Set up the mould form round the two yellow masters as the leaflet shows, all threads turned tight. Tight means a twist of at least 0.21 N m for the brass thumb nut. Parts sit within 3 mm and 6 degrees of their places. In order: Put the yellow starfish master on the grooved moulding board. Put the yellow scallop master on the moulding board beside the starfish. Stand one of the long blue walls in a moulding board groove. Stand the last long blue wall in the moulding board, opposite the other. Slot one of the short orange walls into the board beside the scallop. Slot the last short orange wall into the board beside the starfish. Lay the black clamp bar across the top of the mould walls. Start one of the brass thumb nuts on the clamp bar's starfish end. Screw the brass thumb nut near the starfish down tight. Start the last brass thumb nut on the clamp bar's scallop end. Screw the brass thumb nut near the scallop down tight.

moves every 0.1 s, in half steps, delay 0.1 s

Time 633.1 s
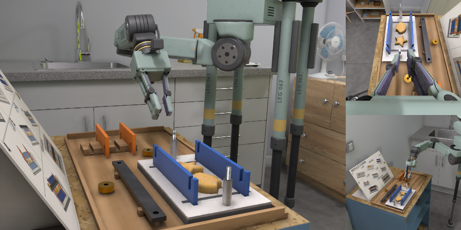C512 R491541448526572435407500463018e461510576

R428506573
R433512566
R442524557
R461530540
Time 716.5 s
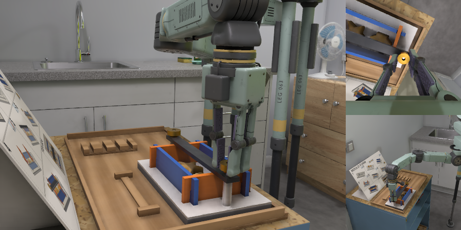C512 R522548384500600500561500421027e499499471

R500502500500602500500
R500502500500604498500
R500502500500604498500
R502502500502602500500
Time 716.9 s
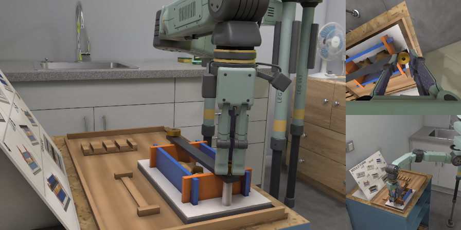C512 R522548384500600499487500401027e499499471

R502502500502602500500
R502502500500602500500
R502502500500604500500
R500502498500602498500
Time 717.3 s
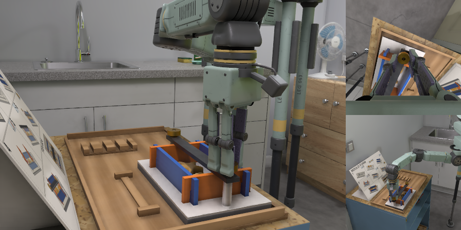C512 R522548384500600500421500439027e499497471

R500502498500602498500e498502500
R500502498500604500500
R500502498502604500500
R500502498500604498500
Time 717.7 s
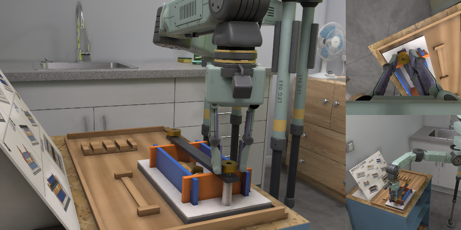C512 R522548384500600500401500512027e499497471

R500502498500604500500
R500502498500604500500
R500502498500604500500
R500502498500602500500
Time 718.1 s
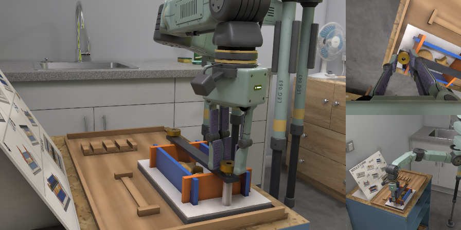C512 R522548384500600500439500579027e499496471

R500502498500604500500
R498502498500602500500
R498502500500602498500
R498502500500602498500
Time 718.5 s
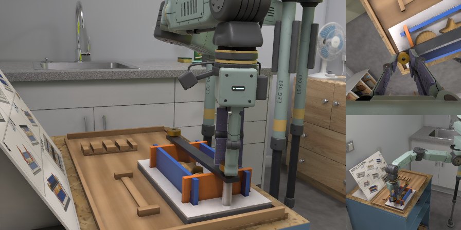C512 R522548384500600500513500599027e500494471

R500502500502596500500
R500502500502560500500
hold
R500502500500504500500
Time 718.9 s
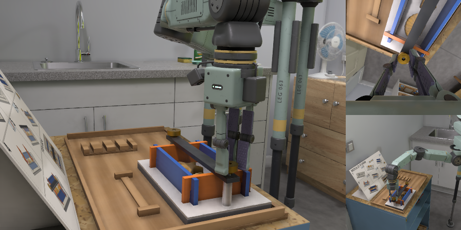C512 R522548384500600500570500572027e500493472

hold
hold
R500502500500452500510
R500502500500406500509
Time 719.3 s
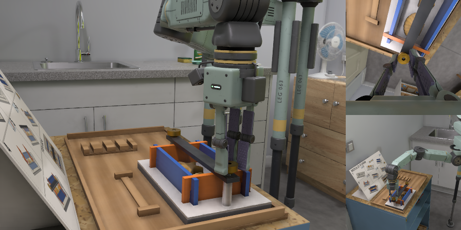C512 R522548384500600499571500570027e500493472

R500500500500390500500
R500500500500390500500
R500500500500388500500
R502500500498392500500
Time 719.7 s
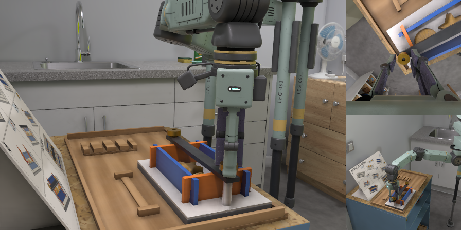C512 R522549384500600500502500600037e500494471

R502498502498392500500
R498500502500390500500
R500500500500390500500
R500500500500390500500
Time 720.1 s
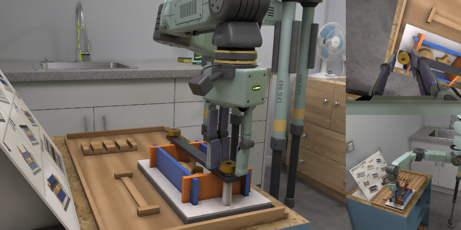C512 R522549384501600500428500569037e499496471

R500500500498392500500
R500500500498390500500
R500500500500392500500
R500500500500390500500
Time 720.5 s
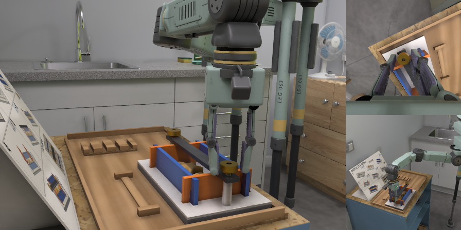C512 R522549384501600499400501493037e499497471

R500500500500390500500
R498500500498390502500
R500500500498390500500
R500500500500392500500
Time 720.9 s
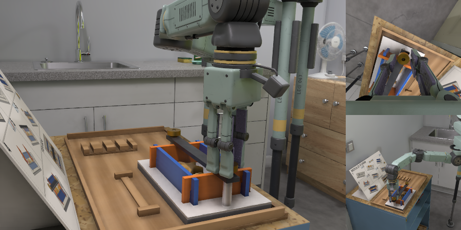C512 R522549384500600500438500421037e499498471

R500502500500392500500
R500500500500390500500
R498500500500392500500
R500500500498388500500
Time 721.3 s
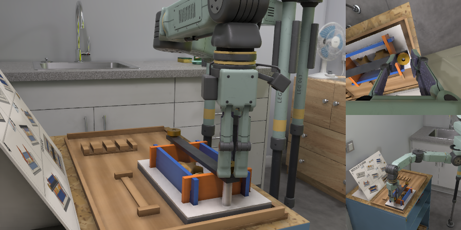C512 R522549384501600500516500401037e499499471

R500500500498392500500
R500500500500406502482
R500500500500480502500
R500500500500558500500
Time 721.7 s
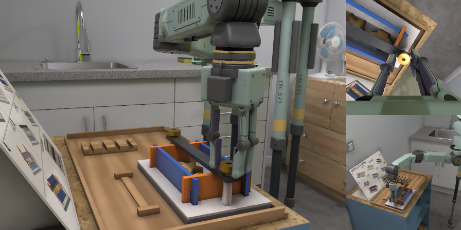C512 R522549384500600500582499442035e499500471

R500500500500594500500
R500500500500602500500
R500500500500602500500
R500500500502602498500
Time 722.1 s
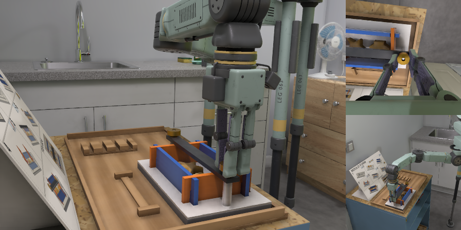C512 R522549384500600499537499407027e499499471

R500500500500602498500
R500498500500602500500
R500498500502600500500
R502498500500602500500
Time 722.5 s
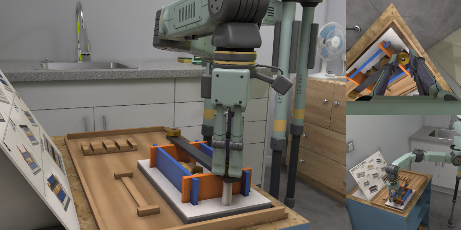C512 R522549384500600500462500408027e499498471

R502498500500602500500e502502498
R502498500502602498500
R502498500500600498500
R502498500500600500500
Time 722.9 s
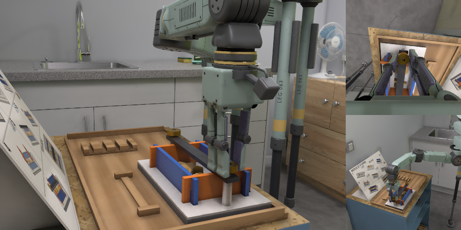C512 R522549384500600500408500462027e499498471

R500498500500600498500
R500498500500602498500
R500498498502600500500
R502498498500600500500
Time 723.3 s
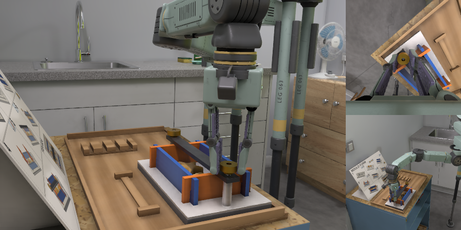C512 R522549384500600500407500537027e499497471

R500498498500602500500
R500498498500602500500
R500498498500600500500
R500498498500602500500
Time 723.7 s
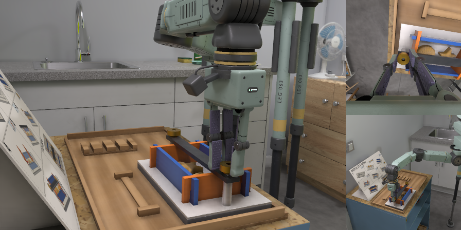C512 R522549384500600500458500591027e500496471

R500498498500602500500
R500498498500602500500
R500498498500602500500
R500498498500594500500
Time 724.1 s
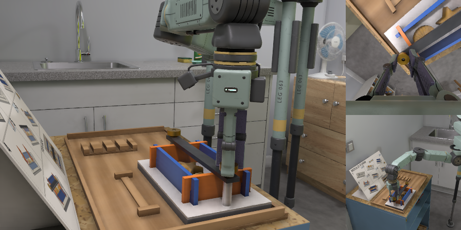C512 R522549384500600500534500594027e500494471

R500498498500560500500
hold
hold
hold
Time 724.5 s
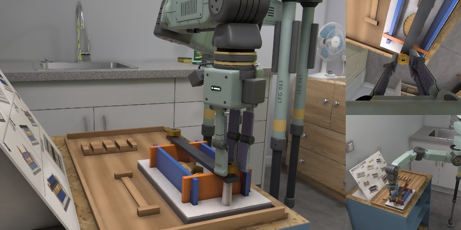C512 R522549384500600500571500570027e500493471

R500498498498456500510
R500498498498414500509
R500498498500398500500
R500500500500398500500
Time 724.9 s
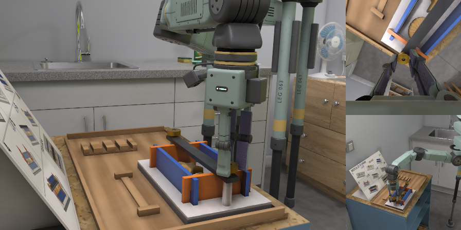C512 R522549384500600499546500589032e500494471

R500502502500396500500
R498500502500398500500
R500500500500402500500
R500500500498400500500
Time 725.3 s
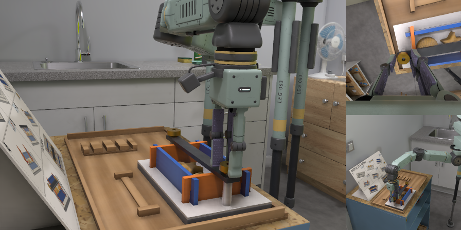C512 R522549384500600500471500596036e500495471

R500500500498398500500
R500500500500398500500
R500502500500396500500
R500500500500398500500
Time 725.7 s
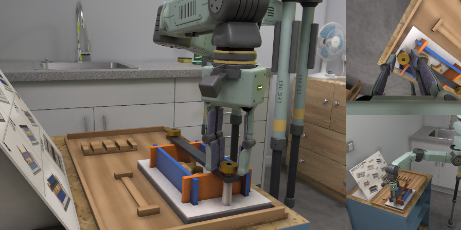C512 R522549384501600500413501549036e499497471

R500500502500398500500
R502500502498400500500
R500500500498402500500
R498500500500398502500
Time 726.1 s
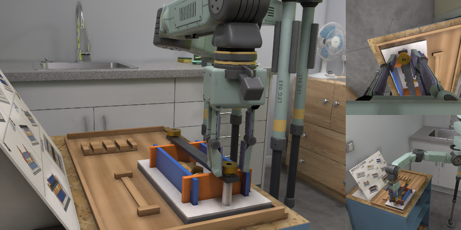C512 R522549384501600500403501474036e499498471

R500500500500398502500
R500500500500398500500
R500500500500400500500
R498500500500398500500
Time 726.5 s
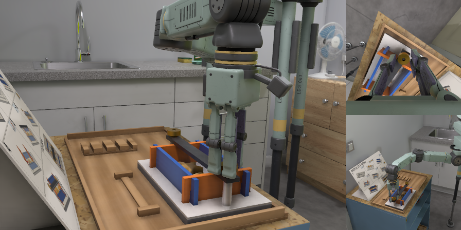C512 R522549384500600500449500414036e499499471

R500500500500400500500
R500500500500398500500
R500500500500400500500
R500500500500398500500
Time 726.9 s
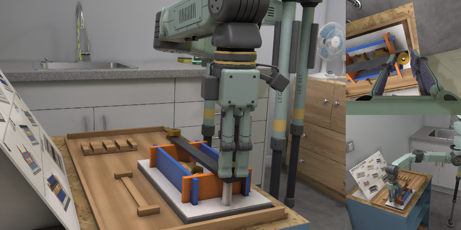C512 R522549384500600500523500403036e499499471

R500500500500400500500
R500500500498412500482
R500500500500484500500
R498500500500562500500
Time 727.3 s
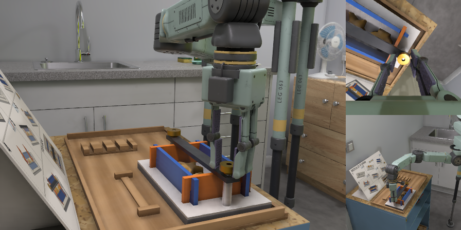C512 R522549384501600500582499443036e499500471

R500500500500594500500
R500500500500602500500
R500500500502602500500
R500500500502602500500
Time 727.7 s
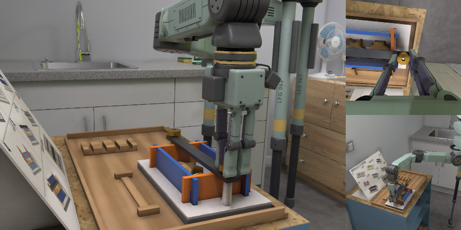C512 R522549384500600499537499407028e499499471

R500500500500602500500
R500500502500602500500
R500500500500602500500
R500500500502602500500
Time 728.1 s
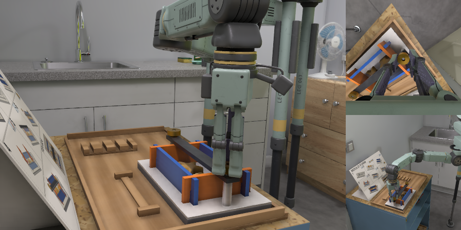C512 R522549384500600499461500408027e499498471

R500500500502600500500
R500500500500600500500e500504498
R500500500500600500500
R500500500500600498500
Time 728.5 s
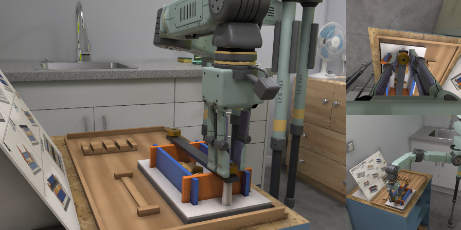C512 R522549384500600500408500461027e499498471

R502500500500600500500
R502500500500602500500
R500500500500602498500
R500500500500600498500
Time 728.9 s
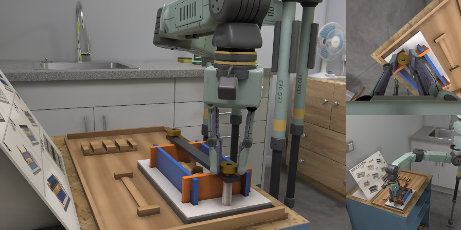C512 R522549384500600500407500537027e499497471

R500500500500602498500
R500500500500600498500
R500500498500602500500
R500500498502602500500
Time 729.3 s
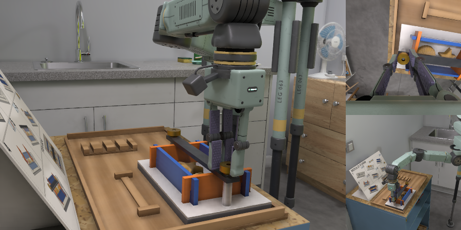C512 R522549384500600499458501591027e499496471

R500500498500602498500
R500500498500602500500
R500500498500602500500
R500500498500596500500
